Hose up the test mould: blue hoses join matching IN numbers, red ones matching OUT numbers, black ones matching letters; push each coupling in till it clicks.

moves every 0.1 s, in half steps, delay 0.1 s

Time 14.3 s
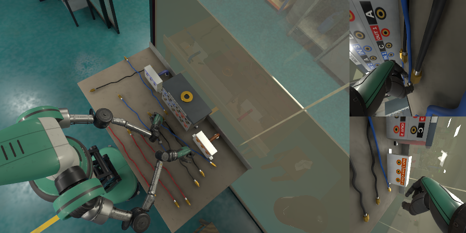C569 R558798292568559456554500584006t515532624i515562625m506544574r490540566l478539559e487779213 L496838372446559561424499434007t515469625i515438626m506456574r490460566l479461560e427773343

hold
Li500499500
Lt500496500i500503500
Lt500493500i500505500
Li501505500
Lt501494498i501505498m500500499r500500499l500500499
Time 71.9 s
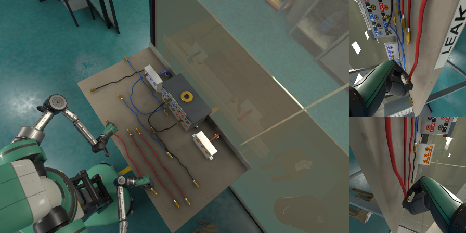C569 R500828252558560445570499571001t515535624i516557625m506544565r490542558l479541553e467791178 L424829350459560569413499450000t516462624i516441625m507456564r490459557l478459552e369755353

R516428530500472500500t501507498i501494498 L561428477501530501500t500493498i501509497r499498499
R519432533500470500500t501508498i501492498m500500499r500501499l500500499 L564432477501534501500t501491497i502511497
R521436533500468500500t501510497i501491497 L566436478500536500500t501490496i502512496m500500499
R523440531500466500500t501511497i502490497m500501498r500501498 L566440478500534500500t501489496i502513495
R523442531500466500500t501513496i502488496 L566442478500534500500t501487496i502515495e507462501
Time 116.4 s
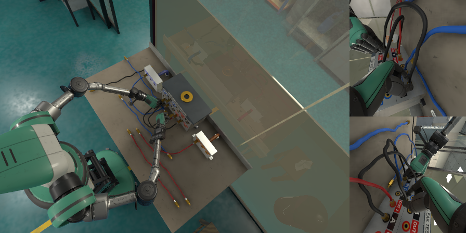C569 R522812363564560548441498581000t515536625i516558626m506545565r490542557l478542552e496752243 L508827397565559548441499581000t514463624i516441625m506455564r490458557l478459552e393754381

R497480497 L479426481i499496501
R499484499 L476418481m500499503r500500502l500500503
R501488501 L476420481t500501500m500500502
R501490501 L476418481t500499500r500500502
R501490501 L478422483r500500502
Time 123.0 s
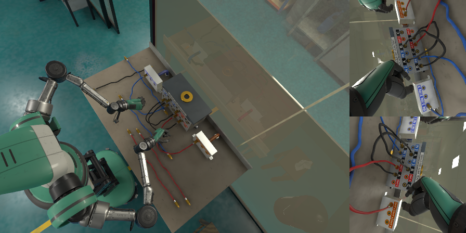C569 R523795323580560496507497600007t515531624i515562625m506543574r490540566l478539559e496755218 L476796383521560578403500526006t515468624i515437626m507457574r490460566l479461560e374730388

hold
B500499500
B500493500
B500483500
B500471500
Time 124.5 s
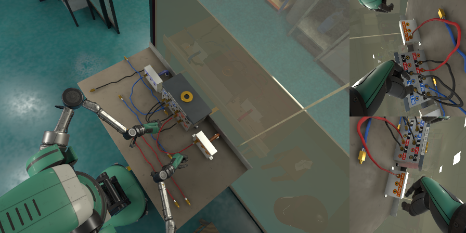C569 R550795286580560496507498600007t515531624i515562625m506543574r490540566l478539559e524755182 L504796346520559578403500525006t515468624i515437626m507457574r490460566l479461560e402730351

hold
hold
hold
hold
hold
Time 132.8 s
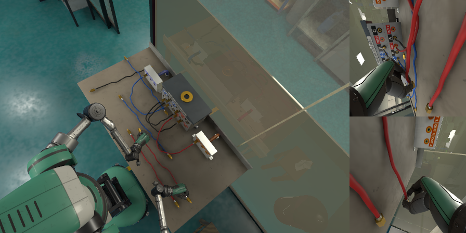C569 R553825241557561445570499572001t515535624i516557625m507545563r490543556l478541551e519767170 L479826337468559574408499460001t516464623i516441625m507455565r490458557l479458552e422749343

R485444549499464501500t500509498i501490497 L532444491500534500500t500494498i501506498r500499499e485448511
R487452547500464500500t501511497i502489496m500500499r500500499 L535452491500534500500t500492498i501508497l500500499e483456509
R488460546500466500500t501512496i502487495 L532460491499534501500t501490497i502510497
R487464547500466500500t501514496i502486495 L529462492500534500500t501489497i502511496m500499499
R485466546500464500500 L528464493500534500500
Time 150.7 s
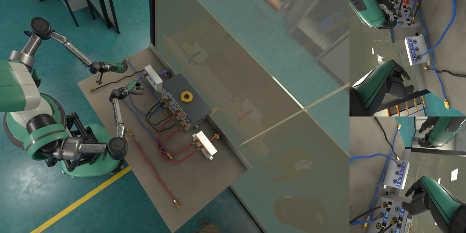C569 R477795402579561504496498600007t515531624i515562626m506544574r490540566l478539559e458749295 L443796448522560577404501527007t515469625i516438625m506457574r490460566l479461559e342727453

L504490469494502497500e496534504
L506486467496504496500e493544505
L504478471496502496500e486548506
L497478476496500496500e486554504
L494472486496498496500e478558504
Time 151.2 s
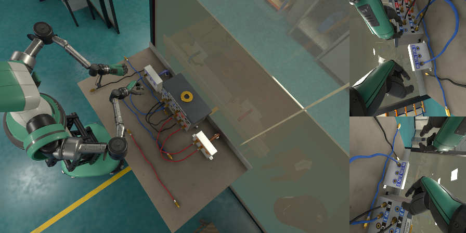C569 R477795402579561504496498600007t515531624i515562626m506544574r490540566l478539559e458749295 L445793439525562574405504529007t515469625i516438625m506457574r490460566l479461559e340738455

L489468498496496496500e475558501
L481466512498492496500e470556500
L474466525500490497500e467554497
L466468537501488499500e462552495
L460470544501488501500e460548493
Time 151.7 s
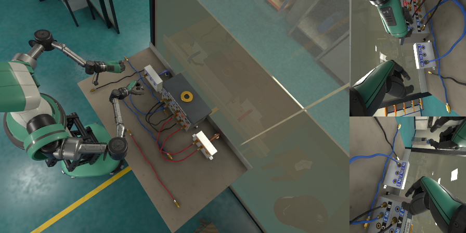C569 R477795402579561504496498600007t515531624i515562626m506544574r490540566l478539559e458749295 L441784440524564573403508524007t515469625i516438625m506457574r490460566l479461559e333753455

L454472550503486503500e459542492
L449476553504484504500e460538491
L449478553507484504500e463530490
L450484549506486505500e464526492
L453484543506488505500e470520492
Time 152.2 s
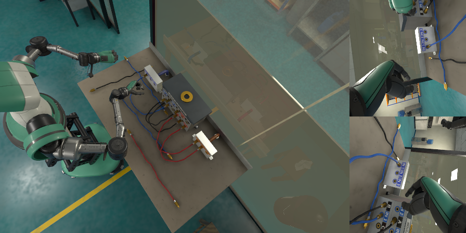C569 R477795402579561504496498600007t515531624i515562626m506544574r490540566l478539559e458749295 L428777454512562578401505512007t515469625i516438625m506457574r490460566l479461559e322763453

L459486536505490507500e474516493
L467490527503492506500e481512494
L477494520503494503500e487508496
L488498510503496503500e493504499
L496498504e499502499
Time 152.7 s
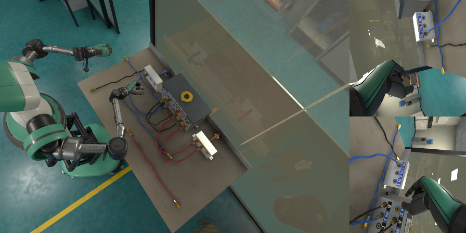C569 R477795402579561504496498600007t515531624i515562626m506544574r490540566l478539559e458749295 L418774463504560580400501504007t515469625i516438625m506457574r490460566l479461559e315767451

L500498500
hold
hold
R497500503500508500500 L510514509500492500500
R497502506500518500500 L524530522500484500500
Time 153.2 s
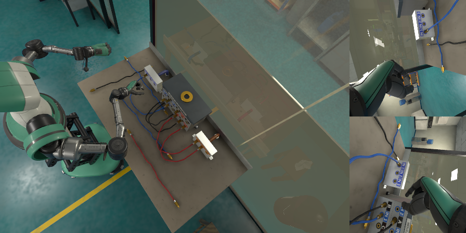C569 R477795402579561504497498600007t515531624i515562626m506544574r490540566l478539559e458749295 L417774465502559581400500502007t515469625i516438625m506457574r490460566l479461559e315768451

R498504511500528500500 L536546535500478500500
R496504513500534500500 L546558545500472500500
R495504512499536499500 L549562547501468499500
R495502512499536499500 L548562546501468499500
R494500513500536497500 L548564546501470499500
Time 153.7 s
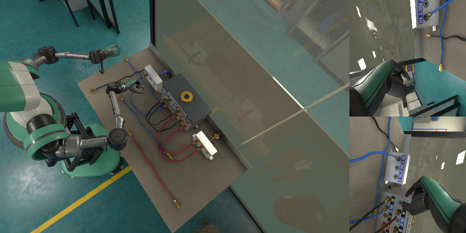C569 R477796404577561481525499597007t515531624i515562626m506544574r490540566l478539559e456752307 L427789475481559578403500477007t515469625i516438625m506457574r490460566l479461559e330775447

R494498513500536497500 L548566546500470500500
R494492513500534500500e478500563 L548574546500470500500
R494486513500532500500 L546580542503472500500
R496484510499526499500 L538588532503478500500
R496488507499518499500 L527590521501484499500
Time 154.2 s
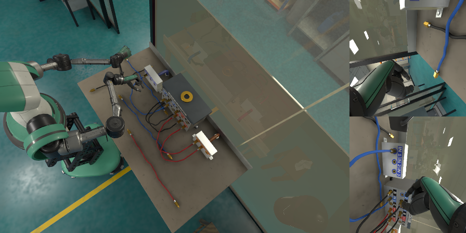C569 R475795407569560459552498585007t515531624i515562626m506544574r490540566l478539559e451753324 L438807486461559571412499453007t515469625i516438625m506456574r490460566l479461559e351779438

R499504501500510500500 L513578515
R501520499500504500500 L503560511500498497500
R503522497500502500500 L497536506
R500512500 L499516501
L500504500500500500500
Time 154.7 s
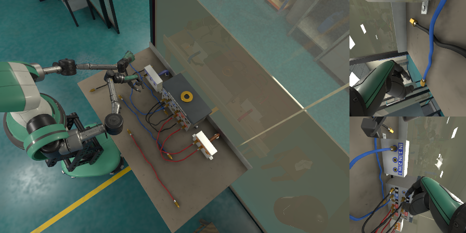C569 R475797407564560452560499580007t515531624i515562626m506544574r490540566l478539559e448755329 L442825489456559568416500446007t515469625i516438625m506456574r490460566l479461559e360781430

hold
hold
hold
hold
R500500500 L500516500
L501532501
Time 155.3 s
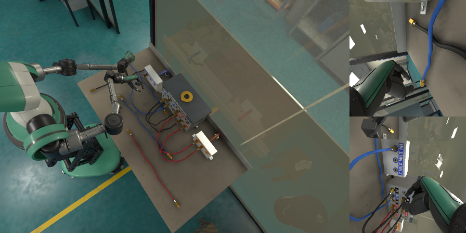C569 R475797407564560453560499580007t515531624i515562626m506544574r490540566l478539560e448755329 L442826489456559568416500446007t515469625i516438625m506456574r490460566l479461559e360781430

L501540501
L499540501
L497536500
L499528501500502500500
L496518504
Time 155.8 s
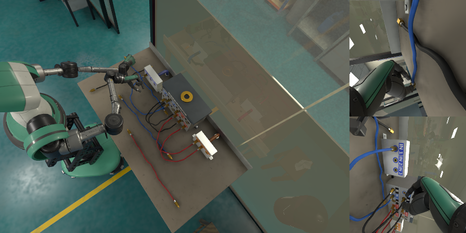C569 R475797407564560453560499580007t515531624i515562626m506544574r490540566l478539559e448755329 L442836490456559568416499446007t515469625i516438625m506456574r490460566l479461559e363782426

L493508510
L492504512
L495500509
L497500503
hold
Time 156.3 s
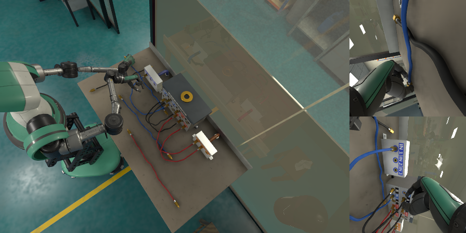C569 R475797407564560453560499580007t515531624i515562626m506544574r490540566l478539559e448755329 L440838492456559568416499446007t515469625i516438625m506456574r490460566l479461559e362782426

Lt500496499i500502500
Lt500494499i500504500
Lt500494500
Lt500499500i500502500
Lt501495498i501506498m500500498r500500499l500500499
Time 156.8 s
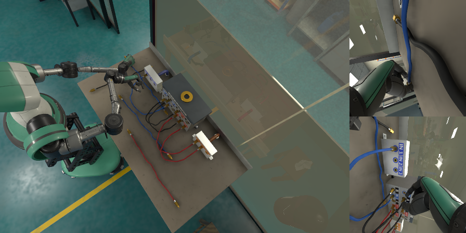C569 R475797407564560453560499580007t515531624i515562626m506544574r490540566l478539559e448755329 L440838492456559568416499446001t515464624i515439626m506456574r490460566l479461559e362782426

Lt501493497i502508497m500500497r500500497l501500497
Lt500494498i501507498m500500497
Lm500500497r500500497l501499497
Lm500500497r500500497l500500498
Li501507498m500500497l500500498
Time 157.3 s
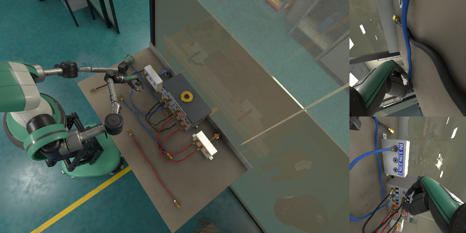C569 R475797407564560453560499580007t515531624i515562626m506544574r490540566l478539559e448755329 L440838492456559568416499446000t515463624i516441625m506456570r490460562l479460556e362782426

Lt500494498m500500497r500500497l500500498
L497496500t500493498m500500497l500499498
L490484499i501507498m500500497r500499498l500499498e481498518
L481470497m500500497r500499498
L456456489t500492498i501508498m500500497l500499498
L432452479500502500500t501491497i502510497m500499498r500499498
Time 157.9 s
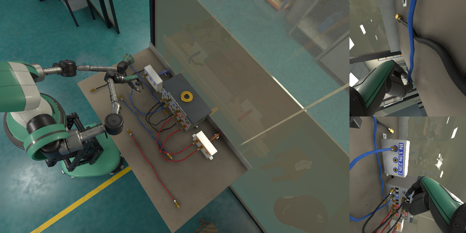C569 R475797407564560453560499580007t515531624i515562626m506544574r490540566l478539559e448755329 L439835492457559568415499447000t515463624i516442625m506456566r490459558l478460553e358782430

R500498500 L415462472t501489497i502511496m500499498l500499499
L409476466500502500500t501487496i502512495r500499499
L408490465500502500500i502513495r499499499
R501500501500502500500 L408500465
L405504468499502501500r500499499e406488517
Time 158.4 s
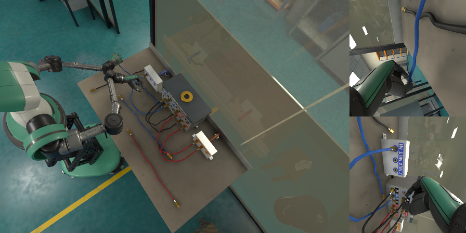C569 R475797407564560453560499580007t515531624i515562626m506544574r490540566l478539559e448755329 L417827484459559569414500449000t516462624i516442625m506455563r490458556l478458551e331786439

R503500503 L403504476e406476517
R507500504500502500500 L401504493500504500500e407464516
R512502508500506500500 L406504514501506501500
R521510516500512500500 L417502544500506503500
R531518525500516500500 L434500561499506501500
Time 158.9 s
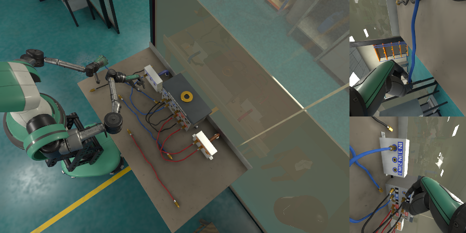C569 R477798408563560451562499578007t515531624i515562626m506544574r490540566l478539559e447755331 L391828481462559571412500453000t516462624i516442625m506455563r490457556l478458551e305778444

R541540532500520500500 L460500547500504500500
R543564533501520499500 L484502521500502500500t500492497i501510497
R531584523501516499500 L504504496t500495499i501506499
R518590513501508499500 L515506481i501506498m500500501r500500501
R510578507501502499500 L517508475m500501502l501500501
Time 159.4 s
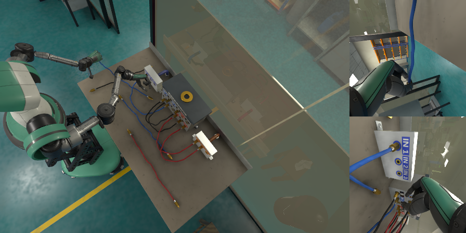C569 R486811415553560440575499566007t515531624i515562626m506544574r490540566l478539560e433761346 L382829489464559572410500456000t515463624i516441625m506455563r490457556l478458551e297771446

R503558503 L515506481t500493498i500507498r500500502
R501534501500500500500 L509502487
R501516501 L504500496
L501500499
R500502500
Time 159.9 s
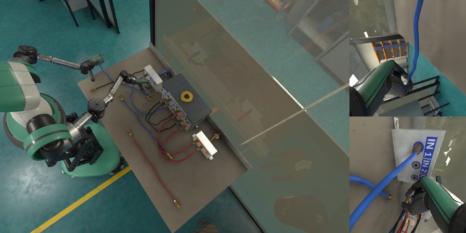C569 R488825416552560439576500564007t515531624i515562626m506544574r490540566l478539560e419765354 L385830485464559572410500456000t515463624i516441626m506456564r490457558l479458552e300774444

Li501508498
Lt501492498r500500499
Li502509497
Lt501491497m500499499
Li502510497l500500499
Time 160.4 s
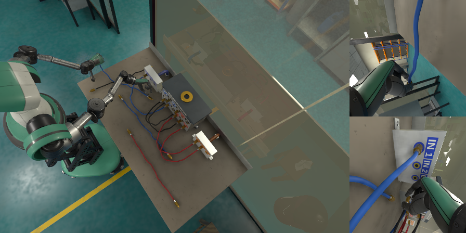C569 R488825416552560439576499565007t515531624i515562626m506544574r490540566l478539560e419765354 L386830485464559572410500456000t515463625i516442626m506456564r490457557l479458552e300774444

Lt500490497i501510497r499500499
R500502500500498500500 Lm500500499
R490512502500486500500
R479524500501474501500 Lr500499499
R477536495501470501500 Li502511497
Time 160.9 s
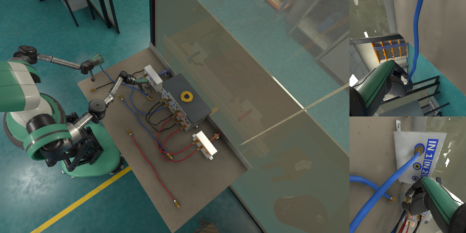C569 R487826417555560442573499568007t515531624i515562626m506544574r490540566l478539560e423766351 L385830485464559572410500456000t515463624i516442626m506455563r490458556l478458551e300774444

R477544495500470500500e536532449
R483540498500478500500e513534465 Lt501489496i502511496
R491534498501488501500 Lt501488496i501512496
R503522494
R512512490
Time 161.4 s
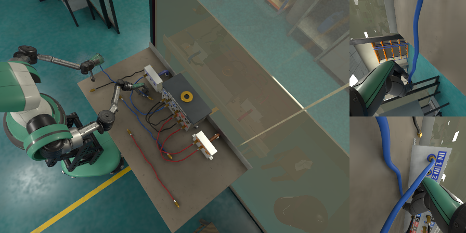C569 R483836417566561455557499582007t515531624i515562626m506544574r490540566l478539560e431774339 L385830485464559572410500456000t515463624i516442626m506455563r490457556l478458551e300774445

R516504488 Lt501487496
R515502489
R511502494 Li502513495
R506502497
Lt501486495
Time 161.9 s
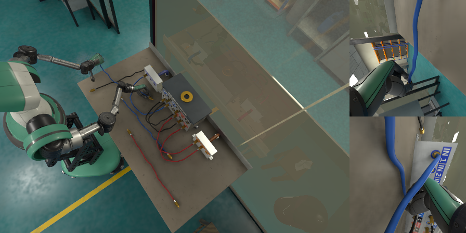C569 R486838414566561456556499583006t515531624i515562626m506544574r490540566l478539560e433774337 L385830485464559572410500456000t515463625i516442626m506455563r490457556l478458551e300774444

Rt500503500i500498500 Li502514495
Rt501505500i501495500
Rt501506500
Rt501506500i501494500
Rt500506500i501493500
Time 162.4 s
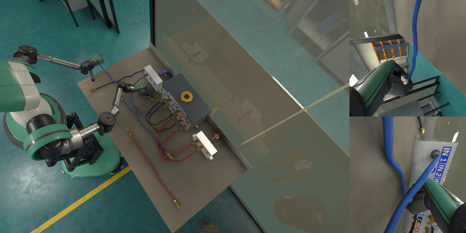C569 R486838415566561456556498583003t515534625i515560626m506544574r490540566l478539560e433774337 L385830485464559572410500456000t515463624i516442626m506455563r490457556l478458551e300774444

Rt500501499
Rt500506498i501492497r500500499
Rt502515495i503483494m500500497r500500497l501500498
R500502497t502520494i504479492
Rm500500497r500500497l501501497
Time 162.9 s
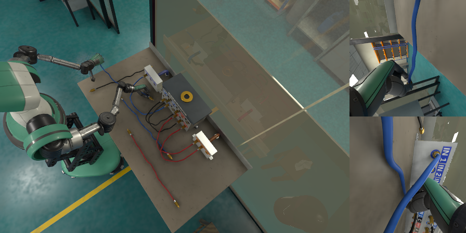C569 R486837415566561456556498583000t515537625i516558627m506544574r490540565l478539559e433774337 L385830485464559572410500456000t515463624i516442626m506455563r490457556l478458551e300774444

Rm500500497r500500497
R499508499499500501500m500500497r500500497l501500498
Rm500500497r500500497l500500498
hold
R496506499m500500497r500501497l500500498 L501498499
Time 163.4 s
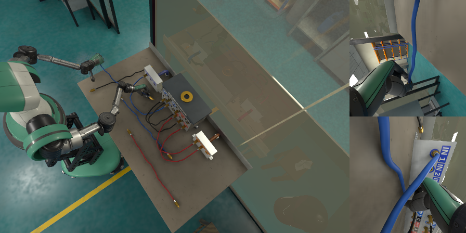C569 R486837414567560456557498582000t516539625i519558627m506544568r490540560l479540555e433774337 L385830485464559572410500456000t515463624i516442626m506455563r490457556l478458551e300774444

R494494497 L504484496500502500500
R491474498499498501500m500500497r500501498l500501498 L507468493500504500500
R483444490500490500500t500515495i499481493m500500497r500501498l500501498 L517446475500510500500
R469422477500482500500t500510497i498486495m500501498 L529430456500518500500
R463420461499478501500r500501499l500501499 L540430441500526500500
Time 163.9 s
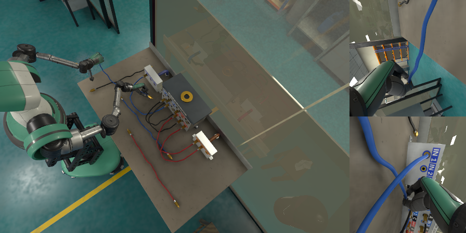C569 R483829413569560459552498585000t514539625i517558627m506544564r490541557l478541552e438773333 L388822482469559574408500461000t515463624i516442626m506455563r490457556l478458551e299772445

R458428451499474501500t502511496i502485495r499501500e560468416 L548442433500532500500e505486510
R458440445500470500500t503513496i503483495r499501500e551468414 L552454431500534500500e509492508
R458448445500468500500t502515495i503482494 L552464434500534500500
R461454448499468501500t502516494i503481493r500501499 L552470434500536500500t502485495i503515494
R464460448499470501500t502518494i503480493 L551472432500536500500
